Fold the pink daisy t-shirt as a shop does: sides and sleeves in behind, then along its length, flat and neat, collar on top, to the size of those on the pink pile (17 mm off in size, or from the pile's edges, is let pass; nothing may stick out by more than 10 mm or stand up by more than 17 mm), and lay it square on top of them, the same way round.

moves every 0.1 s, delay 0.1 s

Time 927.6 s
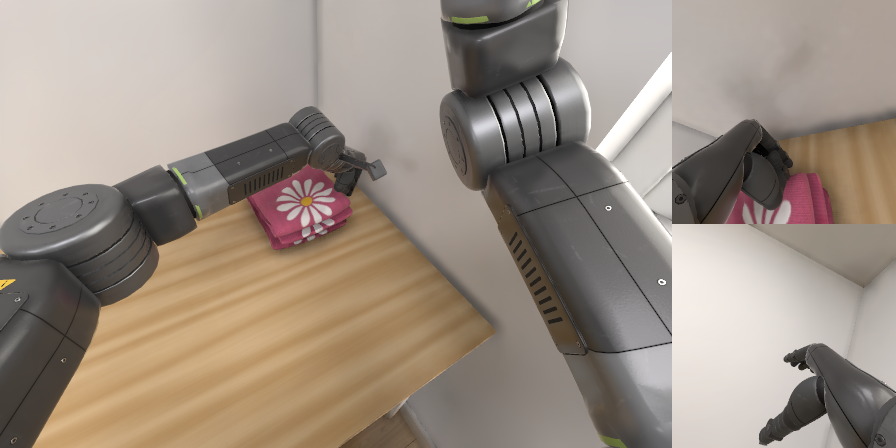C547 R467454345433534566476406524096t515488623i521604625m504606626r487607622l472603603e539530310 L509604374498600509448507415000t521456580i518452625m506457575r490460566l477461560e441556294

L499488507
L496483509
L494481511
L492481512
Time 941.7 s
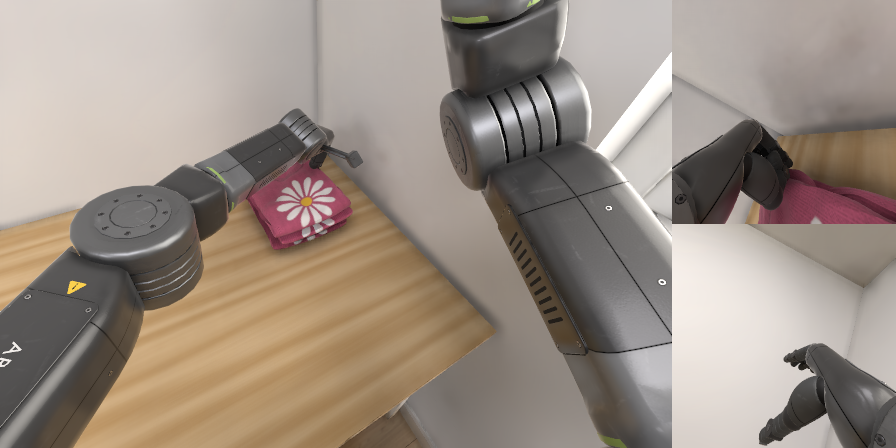C547 R467453345433534566476406524096t515488623i521604625m504606626r487607622l472603603e539530310 L492605401487594531468526409000t521456580i518452625m506457575r490460566l477461560e455556293

L496498496
L495498495
L495499495
L495499496
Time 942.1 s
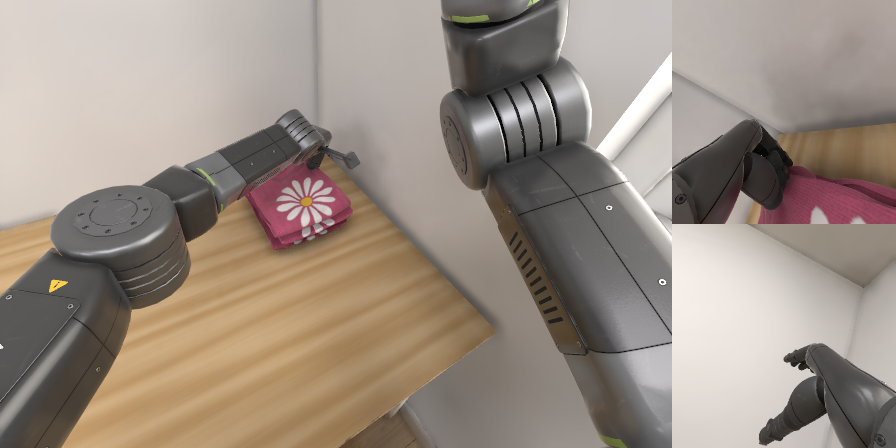C547 R467453345433534566476406524096t515488623i521604625m504606626r487607622l472603603e539530310 L490605399487594531468526409000t521456580i518452625m506457575r490460566l477461560e450556294

L496499497
L497499496e494504500
L497498496e494505500
L496499496e494505500
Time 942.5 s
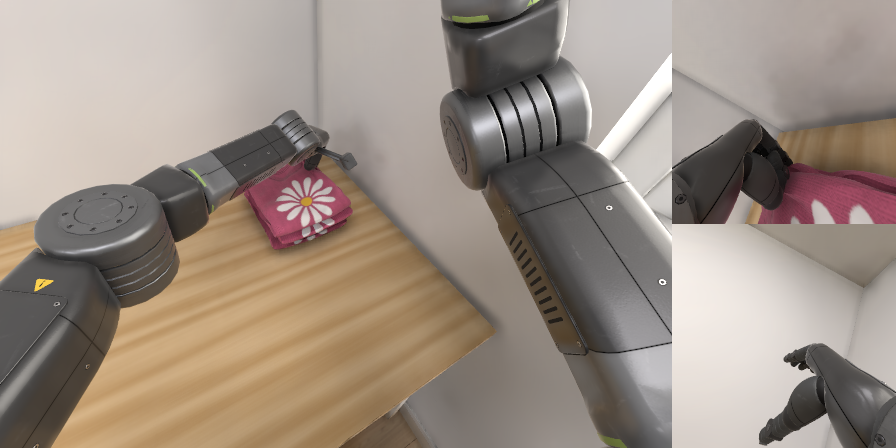C547 R467453345433534566476406524096t515488623i521604625m504606626r487607622l472603603e539530310 L489605399487594531468526409000t521456580i517452625m506457575r490460566l477461560e447556294

L496498497
L498499497
L498498497
hold
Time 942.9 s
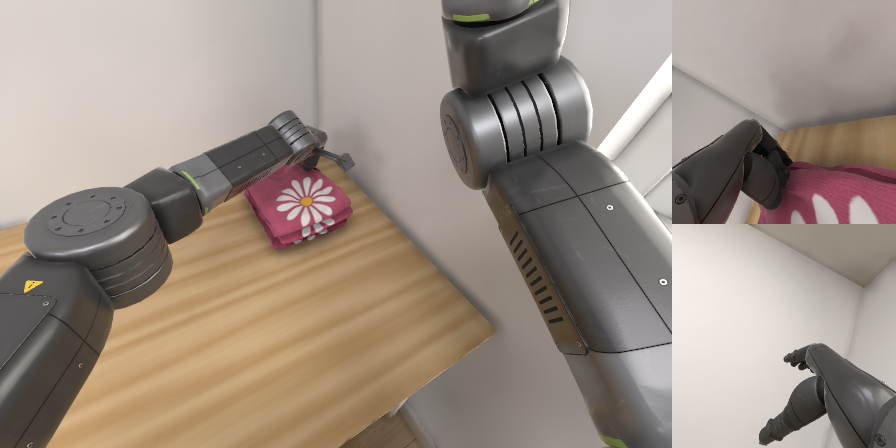C547 R467453345433534566476406524096t515488623i521604625m504606626r487607622l472603603e539530310 L488605398487594531468526409000t521456580i517452625m506457575r490460566l477461560e445557294

hold
hold
L501499499
L502499499
L502499500
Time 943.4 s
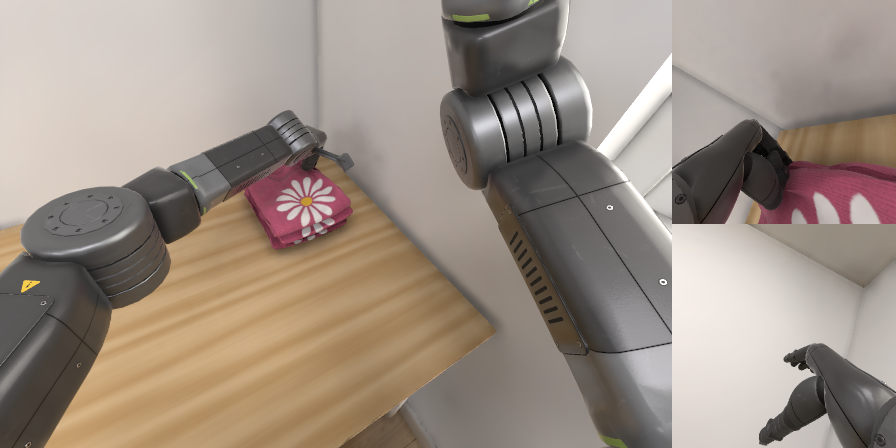C547 R467453345433534566476406524096t515488623i521604625m504606626r487607622l472603603e539530310 L488605398487594531468526409000t521456580i518452625m506457575r490460566l477461560e444557294

L502499500
L503499500501500500500
L504498500
L503498500
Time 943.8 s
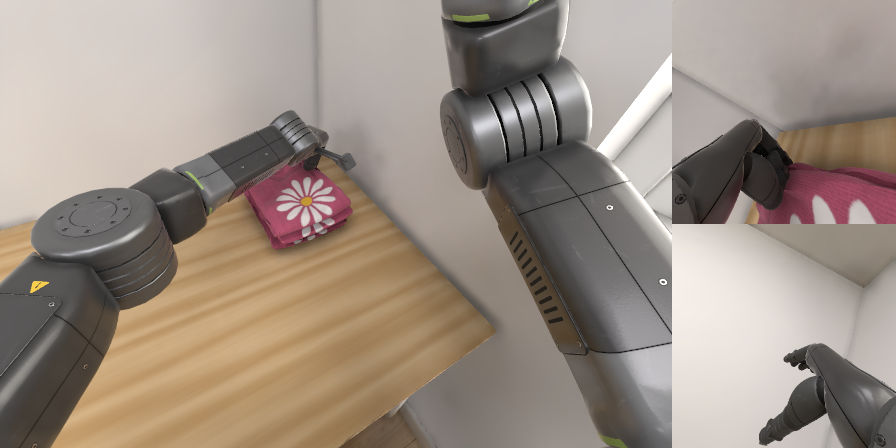C547 R467453345433534566476406524096t515488623i521604625m504606626r487607622l472603603e539530310 L489605399487594532468526409000t521456580i518452625m506457575r490460566l477461560e446557294

L503498501
L504499501
L505499501
L506498501
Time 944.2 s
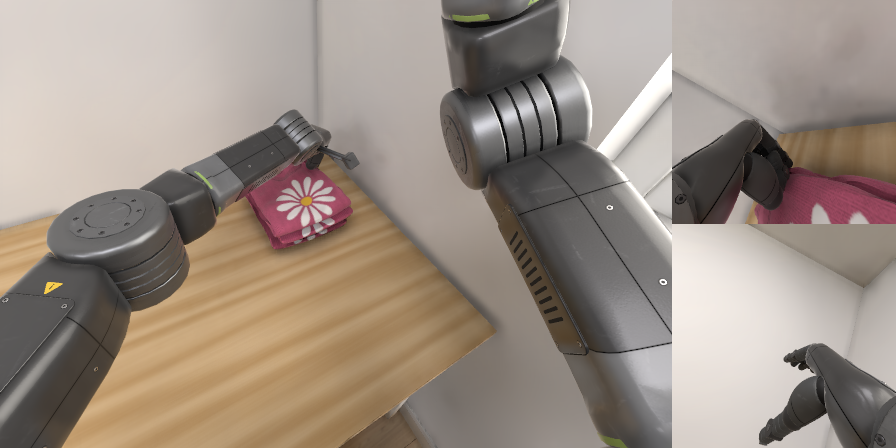C547 R467453345433534566476406524096t515488623i521604625m504606626r487607622l472603603e539530310 L490605400487594532468526409000t521456580i518452625m506457575r490460566l477461560e449557294

L506498502
L506498501
L504498500
L501495499500501500500
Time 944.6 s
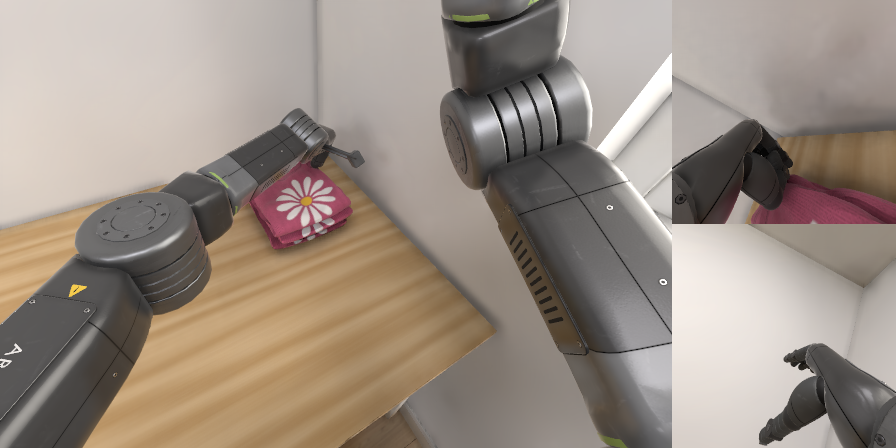C547 R467453345433534566476406524096t515488623i521604625m504606626r487607622l472603603e539530310 L493604401487594532468526409000t521456580i518452625m506457575r490460566l477461560e455558293

L500492497499501498500
L499487496499501497500
L499484496499501496500
L500482496499501495500
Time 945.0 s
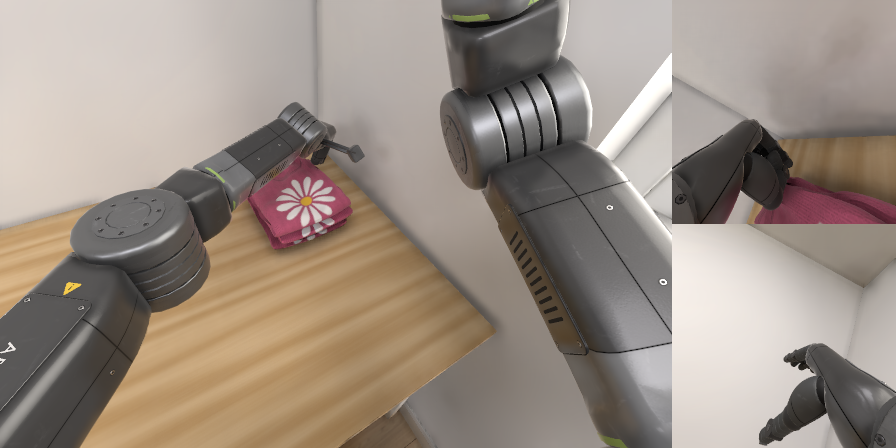C547 R467453345433534566476406524096t515488623i521604625m504606626r487607622l472603603e539530310 L493602400490595531467526409000t521456580i518452625m506457575r490460566l477461560e455557293

L499484495498501495500
L498485494498501495500
L497485494498502496500
L496484494498502496500
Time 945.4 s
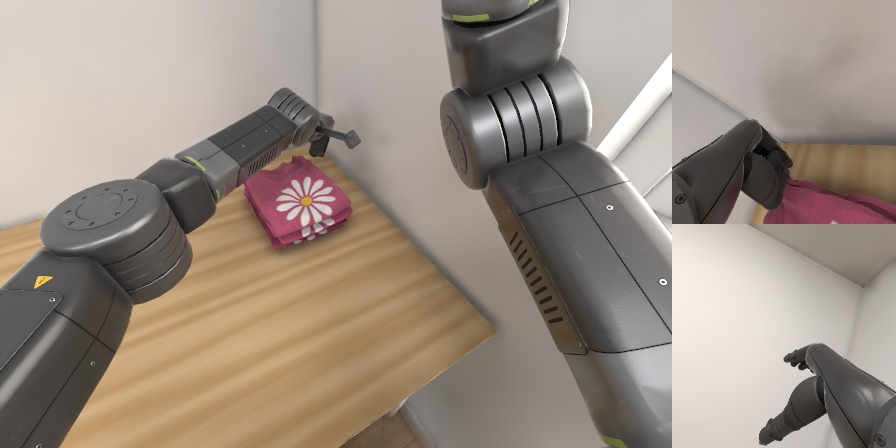C547 R467453345433534566476406524096t515488623i521604625m504606626r487607622l472603603e539530310 L493596399496596529468526409000t521456580i518452625m506457575r490460566l477461560e450554294

L495485494498501496500
L495487494498501495500
L495488494498501496500
L495488494498501496500
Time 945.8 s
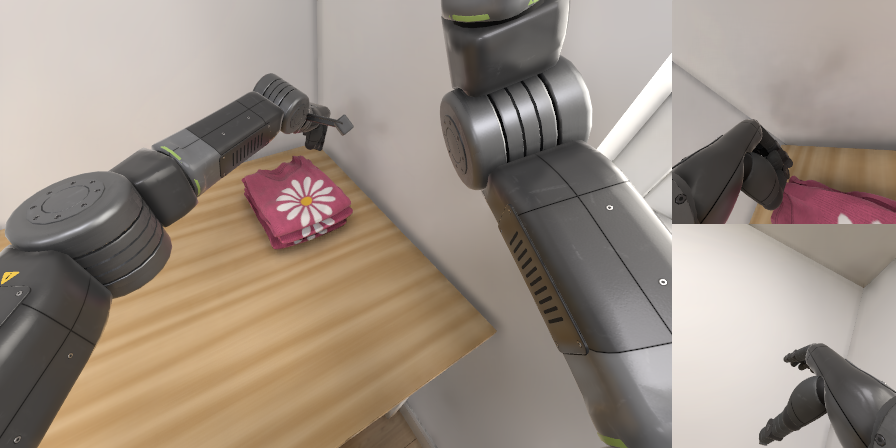C547 R467453345433534566476406524096t515488623i521604625m504606626r487607622l472603603e539530310 L492591398502597526467525409000t521456580i518452625m506457575r490460566l477461560e445552294

L495489494498501497500
hold
hold
hold
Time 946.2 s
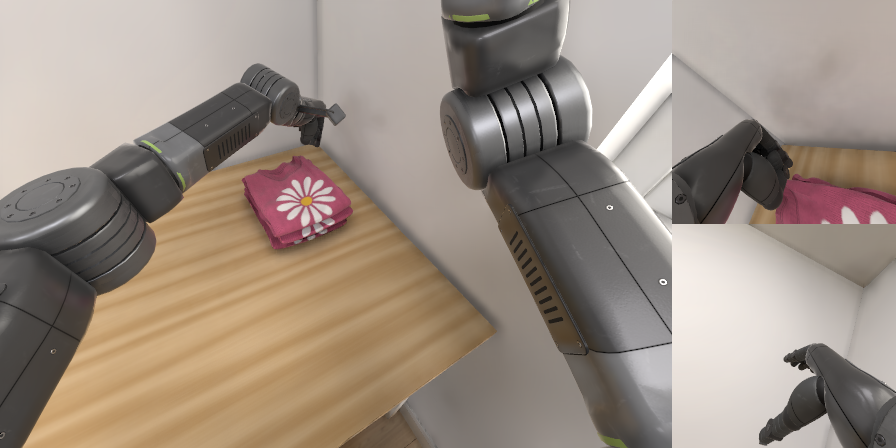C547 R467453345433534566476406524096t515488623i521604625m504606626r487607622l472603603e539530310 L490588396506597524467525409000t521456580i518452625m506457575r490460566l477461560e441551294

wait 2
L496500499501500500500
L492502500502500500500
L488505501503499500500
L488506501504499500500e489503499
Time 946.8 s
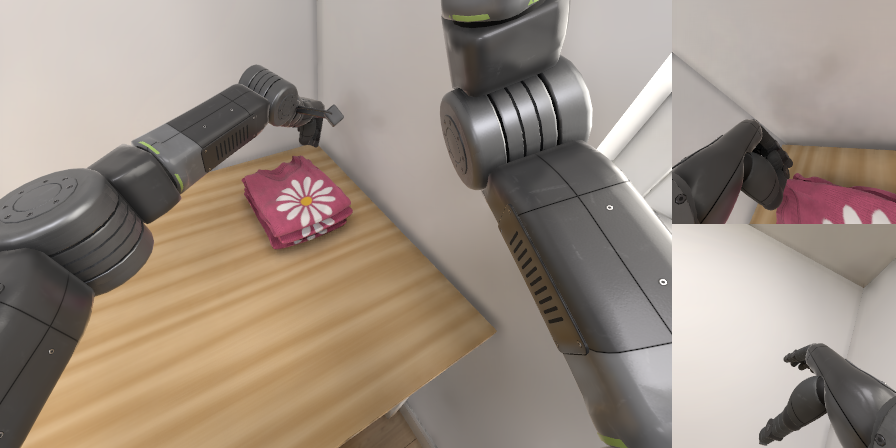C547 R467453345433534566476406524096t515488623i521604625m504606626r487607622l472603603e539530310 L489589397506597525467525409000t521456580i518452625m506457575r490460566l477461560e440552294

L487507502504499501500
L488507501503500501500
L488509501503499501500
L490509501
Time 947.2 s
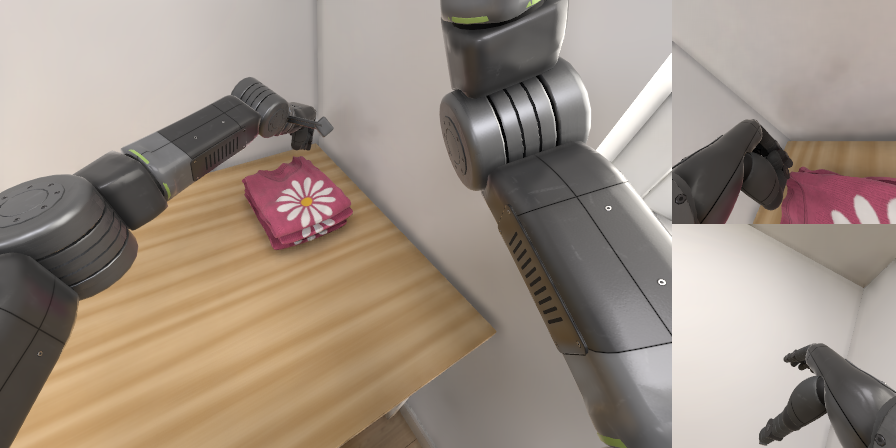C547 R467454345433534566476406524096t515488623i521604625m504606626r487607622l472603603e539530310 L484592398505595529468529410000t521456580i518452625m506457575r490460566l477461560e436553293

L491509502
L493509502
L495510501
L497510500
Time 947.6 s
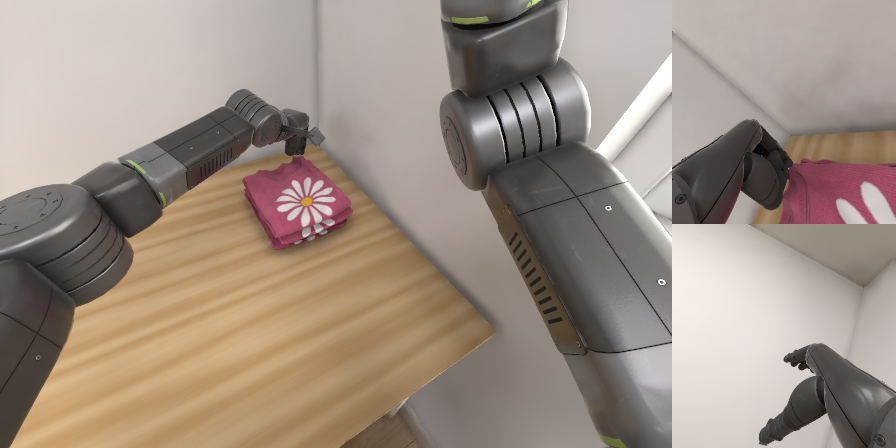C547 R467454345433534566476406524096t515488623i521604625m504606626r487607622l472603603e539530310 L481596399504595531468531410000t521456580i518452625m506457575r490460566l477461560e434556293

L498509499
L499507499
L500506498
L500504498
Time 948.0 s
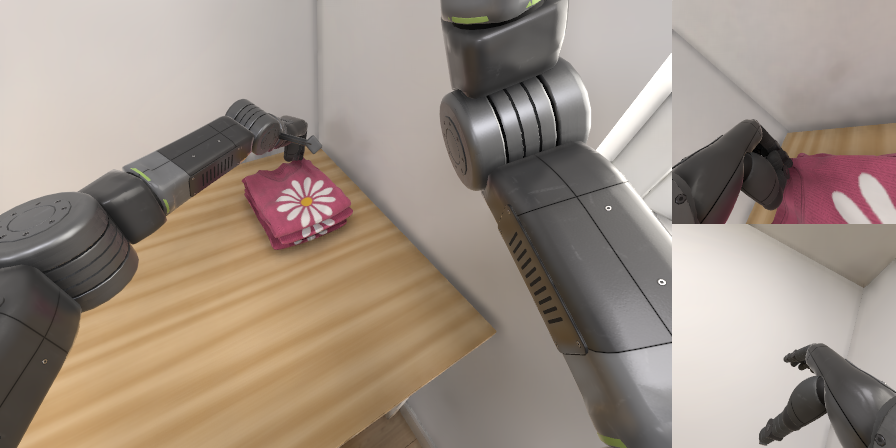C547 R467454345433534566476406524096t515488623i521604625m504606626r487607622l472603603e539530310 L480600400504595531468531410000t521456580i518452625m506457575r490460566l477461560e434558293

L500503498
L500502499
hold
hold
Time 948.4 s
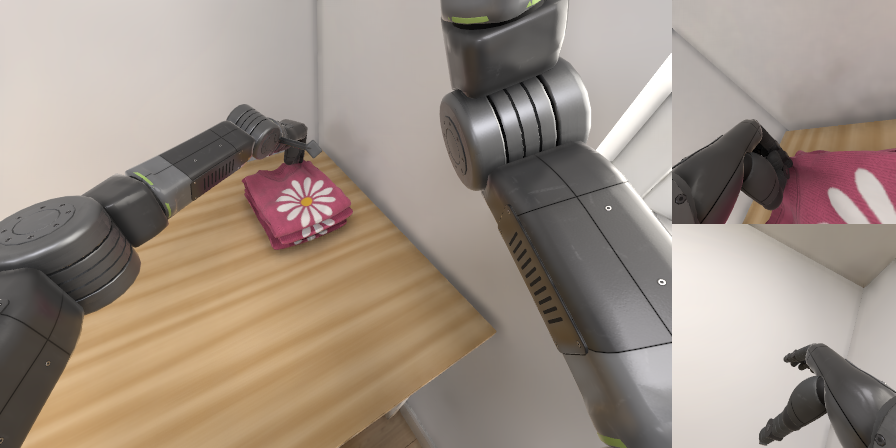C547 R467454345433534566476406524096t515488623i521604625m504606626r487607622l472603603e539530310 L480602400504595531468531410000t521456580i518452625m506457575r490460566l477461560e435559293

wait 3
L501499499
L502499500
L503499500
L503498500501500500500
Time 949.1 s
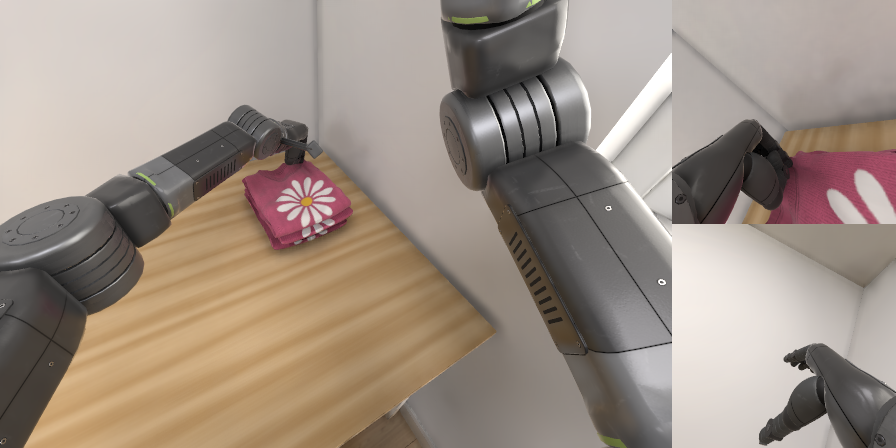C547 R467454345433534566476406524096t515488623i521604625m504606626r487607622l472603603e539530310 L480602400504595531468531410000t521456580i518452625m506457575r490460566l477461560e436559293

L504498500
L503499500
L504499500
L503499500
